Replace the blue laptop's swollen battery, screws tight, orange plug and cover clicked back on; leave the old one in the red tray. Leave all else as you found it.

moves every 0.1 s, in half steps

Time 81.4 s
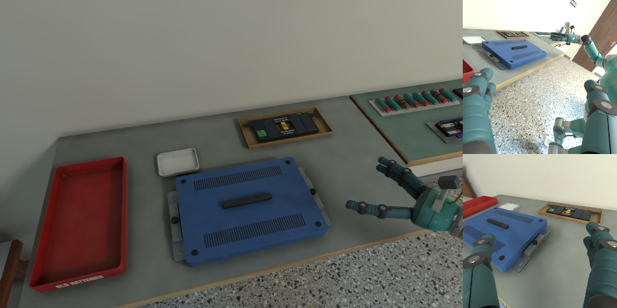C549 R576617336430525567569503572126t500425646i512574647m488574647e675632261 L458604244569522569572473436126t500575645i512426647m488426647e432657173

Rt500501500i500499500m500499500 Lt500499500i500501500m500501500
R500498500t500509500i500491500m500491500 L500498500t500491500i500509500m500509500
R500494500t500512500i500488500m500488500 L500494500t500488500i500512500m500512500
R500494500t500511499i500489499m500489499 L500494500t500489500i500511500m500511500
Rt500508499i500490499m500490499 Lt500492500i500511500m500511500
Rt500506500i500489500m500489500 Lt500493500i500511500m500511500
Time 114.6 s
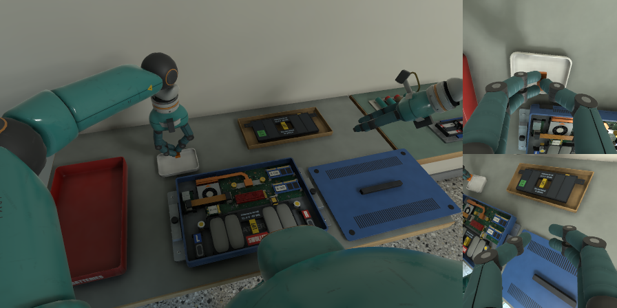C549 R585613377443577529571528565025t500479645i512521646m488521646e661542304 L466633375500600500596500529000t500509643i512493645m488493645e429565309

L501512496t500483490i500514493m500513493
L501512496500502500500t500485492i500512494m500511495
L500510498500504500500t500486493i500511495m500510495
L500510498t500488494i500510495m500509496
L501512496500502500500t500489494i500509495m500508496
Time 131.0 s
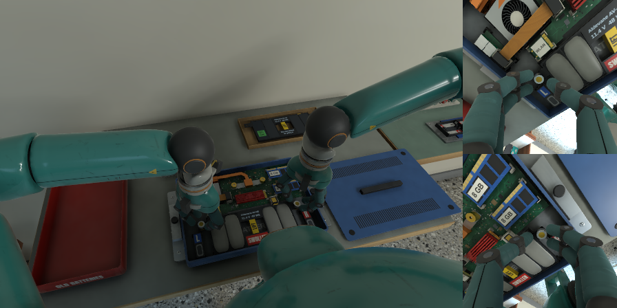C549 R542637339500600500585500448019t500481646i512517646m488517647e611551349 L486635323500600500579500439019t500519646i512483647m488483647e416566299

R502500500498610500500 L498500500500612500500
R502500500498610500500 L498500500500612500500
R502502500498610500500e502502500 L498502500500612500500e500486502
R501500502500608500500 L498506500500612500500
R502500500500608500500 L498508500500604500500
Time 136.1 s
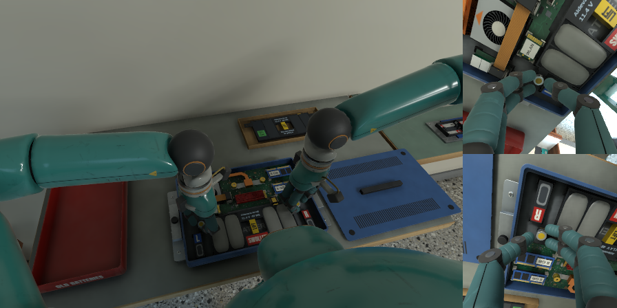C549 R543638339500600499415500447013t500485646i512515646m488514647e613555349 L486636323500600500566500425009t500514645i512487647m488487647e416566299

Rt500505500i500496500m500494500 Lt500495500i500506500m500505500
Rt500505500i500496500m500494500 Lt500495500i500505500m500505500
Rt500501500i500496501m500499500 Lt500501500i500506500m500505500
Rt500502499i500499500m500498499 Lt500498499i500502499m500501499
Rt500506498i500498499m500495498 Lt500495498i500504498m500502499
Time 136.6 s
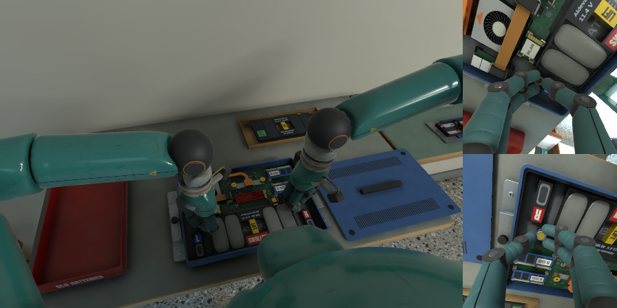C549 R543638339500600499415500447007t500487646i512511647m488511647e613555349 L486636323500600500566500425001t500511646i512492647m488493646e416566299

Rt500508497i500497498m500494498 L500500500t500493497i500504497m500502498
Rt500506497m500495498
Lt500495498i500505498m500503499
Lt500499500i500503499m500501500
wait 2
R500500500500476500500 L500502500500476500500m500501499
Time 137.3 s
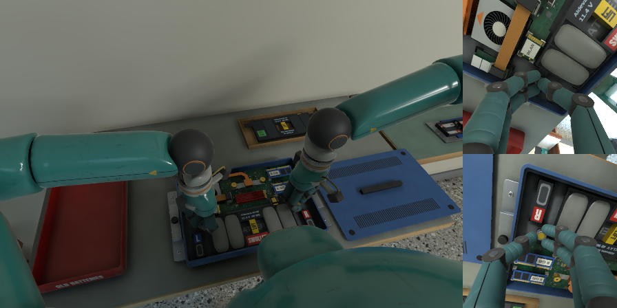C549 R543638339500600499416500445005t500488645i512511646m488509647e613555349 L486636323500600500568500426000t500506644i512493647m488493646e416566299

R498500500502432500500t500506498e494492500 L500502500500434500500
R498500501502400500500 L501500502500404500500
R498500501502392500500 L501500502500394500500i500504498m500502499
R498502500500392500500i500496499e496492501 L500502502500392500500t500498499m500503499
R498500500500390500500i500496498 L500502502500394500500i500504498
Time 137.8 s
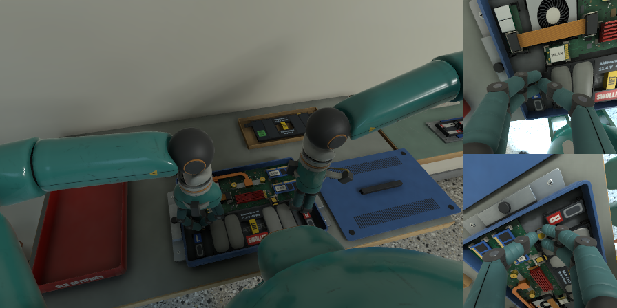C549 R543638339500600500494500400004t500488646i512511646m488509646e612553349 L486636324500600500600500508000t500506644i512493646m488493646e416569298

R498500500502390500500 L500502502500394502500e502506500
R500502500502392500500 L500500502501394502500
R500502500502390500500 L500500502502392500500
R500502498500390500500e496492501 L500502502500394500500
R500500498500390500500 L498502501500394500500
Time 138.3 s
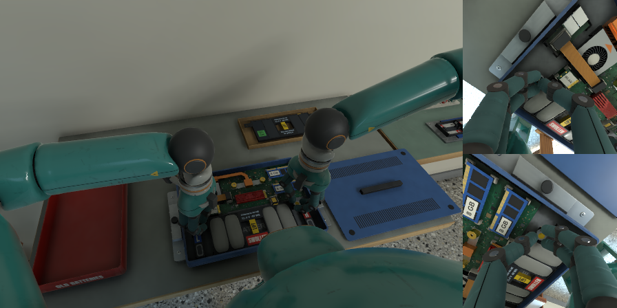C549 R542638338500600500582500443004t500488646i512510646m488509646e611551349 L486636324500600500547500588000t500506644i512493646m488493646e416571298

R500502498502392500500 L498500501500392500500
R500502498502392500500 L498500501502392500500e499508498
R500500500502390500500e496492499 L498500501502394500500
R502502500500390500500 L498500501500394500500
R502502500500392500500 L498500501500394500500
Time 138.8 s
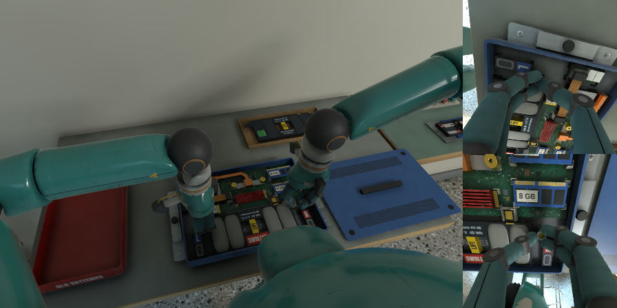C549 R542638338500600500591500541004t500488646i512510645m488509646e610550349 L486636324500600500451500587000t500506644i512494646m488492646e416574297

R502502500502390500500e498492500 L498502501500392500500
R502502500502390500500 L498502500500394500500
R502502500500390500500 L498500500500394500500
R502502500500392500500 L498500500500394500500e500510500
R502502500501392502500e500492500 L498500500500416500500
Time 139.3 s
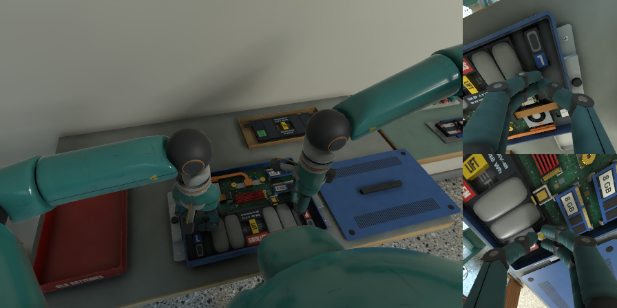C549 R543638338500600500512500599004t500489645i512510645m488509646e610549349 L486636324500600500400500508000t500506644i512494646m488492646e416578296

R501502502501390502500 L500500502500458502500
R501500502500390500500
R500502502500390500500
R500502502502390500500e496494499
R500502502502392500500
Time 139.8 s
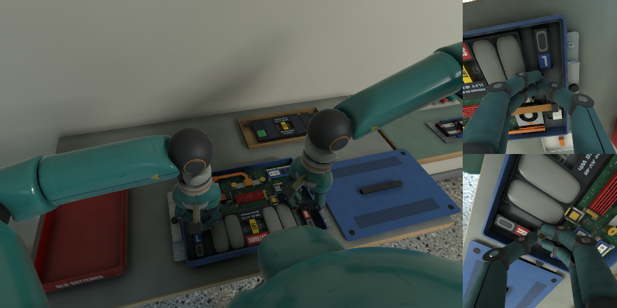C549 R543638338500600500421500562004t500489645i512510645m488509646e610547349 L486636324500600500400500497000t500506644i512494646m488492646e416579296

R500502502500392500500 L498502501
R500502502500390500500e498496500
R500502502500414502500
R498502500500458500500
R498502500500490500500
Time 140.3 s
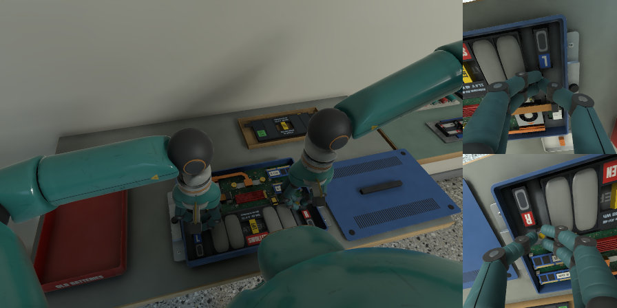C549 R544638338500600500400500496004t500489645i512510645m488509646e610546348 L486636324500600500400500497000t500506644i512494646m488492646e416579296

hold
hold
Rt500503499i500499500m500499500 L498500501t500499499i500502499m500503498
R498500500500508500500t500499500i500499500m500499500 L498498501500508500500t500505501i500496500m500498500
R498496500500546500500t500498500i500502500m500502500 L498496501500546500500t500511502i500490501m500492500
R499494498498588500500t500497500i500503500m500503500e500496500 L500492502500588500500t500512502i500489501m500491501
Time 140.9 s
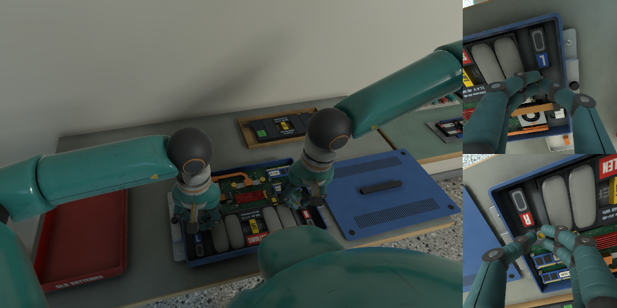C549 R543637338500600500401500511006t500487646i512510646m488509647e610546348 L485635324500600500401500511003t500510644i512491646m488490646e416578296

R500496498498606500500t500497500i500505500m500504500 L501494502500606500500
R500498498500608500500t500495500i500506500m500507500 L502498500500610500500m500496500
R498498500500610500500i500504501 L502500500500610500500
R498500500498610500500i500503501e498502500 L502500500498608500500
R498502500498608500500 L502500500498608500500
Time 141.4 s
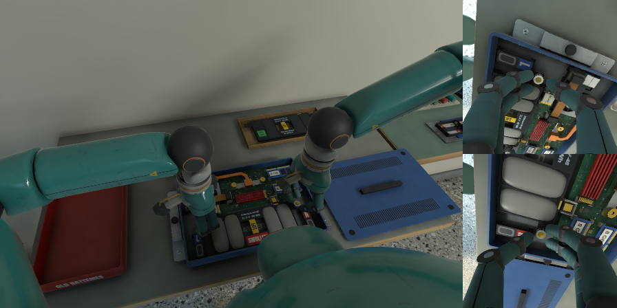C549 R543637338500600500457500590018t500482646i512516646m488516646e610547348 L486635324500600500457500590018t500518645i512483647m488483646e416574297

R498500500500610500500 L502500500500610500500
R498500500498610500500e498502501 L502502500500610500500e501484504
R498500500498608500500i500501500 L502500500500610500500
R498500501500608500500 L500500500500608500500
R498500501500610500500 L500500498498608500500
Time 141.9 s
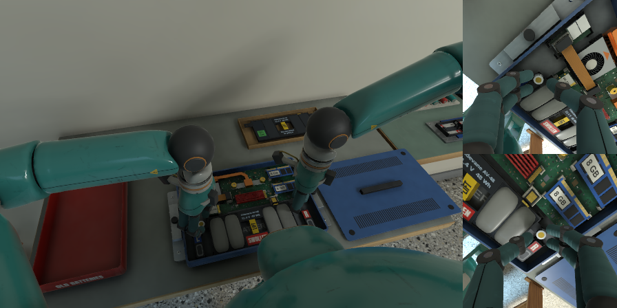C549 R542637338500600500554500584019t500482646i512517646m488517646e610548349 L486635324500600500555500583018t500518645i512483647m488483646e416571298

R500500502498610500500e498502500 L502500499500610500500
R500500502498608500500 L500500498500608500500
R500500502499610498500 L500500498500610500500
R500502500499610498500 L500500498498610500500
R500500502500610500500e500500500 L500500498498610500500
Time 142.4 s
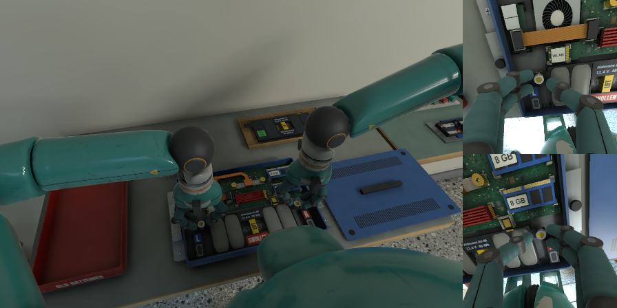C549 R542637338500600500600500496019t500482646i512518646m488517646e610550349 L487635324500600500600500495018t500518645i512483647m488483646e416568299

R501500502500608500500 L499500498500608500500e500484502
R501500502498608500500 L499500498500608500500
R500500500498610500500 L500500500500610500500
R502500500500610500500e502502499 L498500500500610500500
R502500500500610500500 L498500500500610500500
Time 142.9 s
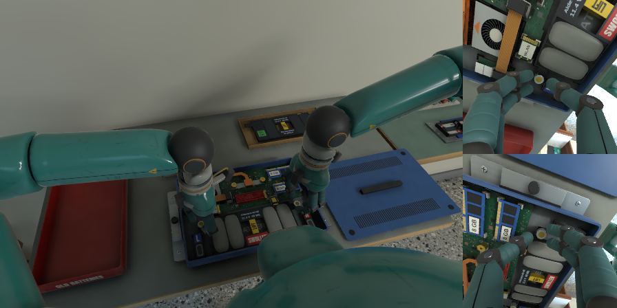C549 R543637339500600500548500412019t500482646i512518646m488517646e611550349 L486635323500600500548500412018t500518645i512483647m488483646e416565299

R502500500498608500500 L498500500500608500500
R502502500498608500500e502504500 L498500500498608500500
R502500500498610500500 L498500501498610500500
R500500500498610500500 L498502501500610500500
R500504498498610500500e500506500 L498506500500608500500e502488500
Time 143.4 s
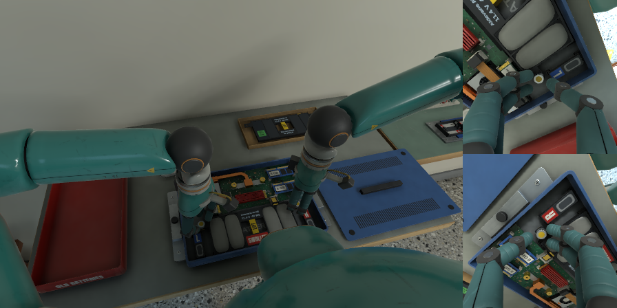C549 R543637339500600500450500414019t500482646i512518646m488517646e612552349 L486635323500600500449500414018t500518645i512483647m488483646e416564299

R502508499499602498500 L500508500500602500500
R502506499500564500500 L500506502500564500500
R500504500500522500500
L500500500500504500500
hold
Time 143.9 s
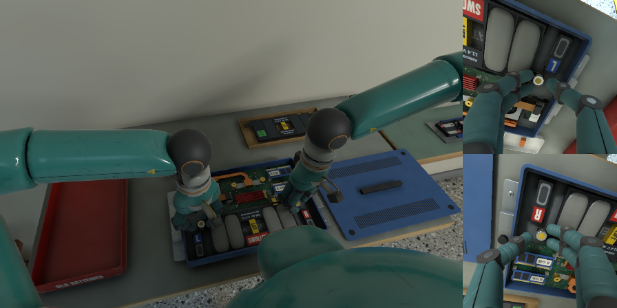C549 R543638339500600500415500447019t500482646i512518646m488517646e612553349 L486636324500600500415500448018t500518645i512483647m488483646e416562299

R500500500500500500500
hold
Rt500505500i500496500m500496500 Lt500496500i500504500m500504500
Rm500495500 Lt500495500i500505500
Rt500506500i500495500 Lt500495500i500505500m500504500
Rt500506500i500495500m500495500 Lt500495500i500505500m500505500
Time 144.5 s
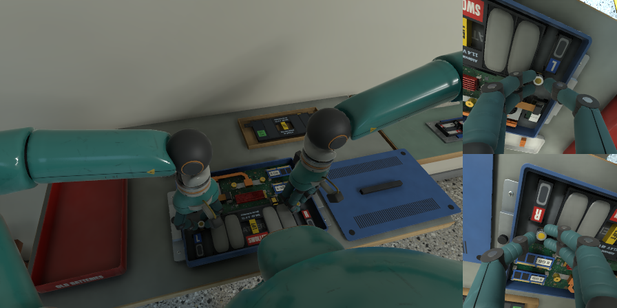C549 R543638339500600500415500447009t500487646i512513646m488513647e612553349 L486636324500600500415500448009t500513645i512487647m488487646e416562299

Rt500503500i500495500m500495500 Lt500495500i500505500
Rt500500499i500499500m500495500 Lt500495500i500505500m500505500
Rt500504498i500498499m500499499 Lt500495500i500506500m500505500
Rt500508497i500496498m500497498 Lt500501500i500506500m500505500
Lt500498499i500502499m500502500
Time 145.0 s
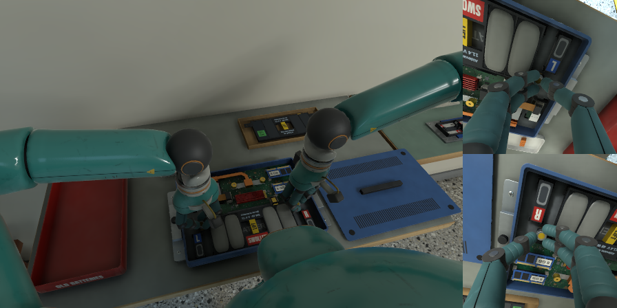C549 R543638339500600500415500447006t500488646i512512646m488510646e612553349 L486636324500600500415500448001t500510646i512492648m488493647e416562299

Lt500495498i500504498m500501499
Lt500492497i500505497m500502498
Lm500503498
Ri500496498 Lt500494497i500506497m500504498
Rt500507497i500495498m500496498
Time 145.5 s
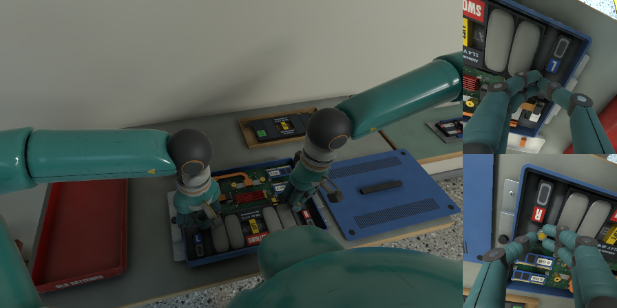C549 R543638339500600500415500447005t500489646i512512646m488510646e612553349 L486636324500600500415500448000t500505644i512493647m488493646e416562299

R498500500500492500500 L498500500500492500500
R498500500500454500500 L500500500500454500500t500496499
R498500500502414500500m500497499e496494501 L500500500500414500500t500497499i500505498m500503499
R498500500502396500500 L500500500500396500500t500498499
R498500500500390500500 L500502500500390500500
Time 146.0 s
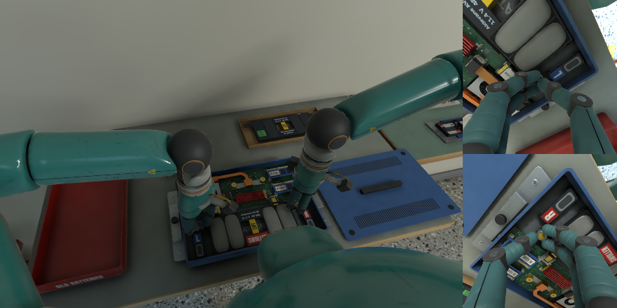C549 R543638339500600500464500407005t500489646i512511646m488510646e612552349 L486636323500600500463500407000t500505644i512493647m488493646e416564299

R498500500500390500500e496492499 L500502500500390500500t500497499
R498502500500392500500 L500502500502390500500i500505498m500504499
R499502498502392500500 L500502500502390500500t500496499
R500502498502390500500e496494501 L500502500500392500500i500505498e501506502
R500500498500390500500 L500502500500392500500
